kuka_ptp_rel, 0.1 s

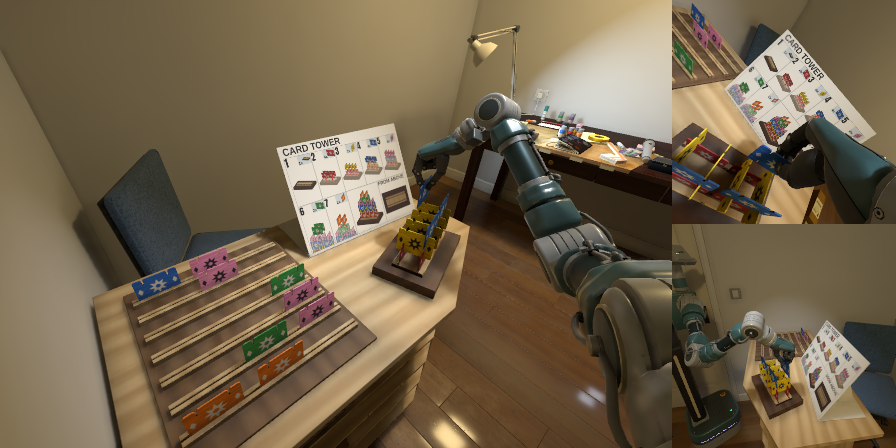R joints -20 61 73 76 68 -92 -34, 283 -711 193, 4 -2 -100, 98 -18 4, 0, tips 15 40 124, 23 53 125, 6 53 125, -10 42 56, -22 42 51. Torso joints 664. Base. Camera 253 30 544, 29 -78 -56, -93 -36 2

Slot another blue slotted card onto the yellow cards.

PTP_REL {A1 -0.03, A2 -0.11, A3 -0.08, A4 0.01, A5 0.14, A6 -0.20, A7 -0.13}
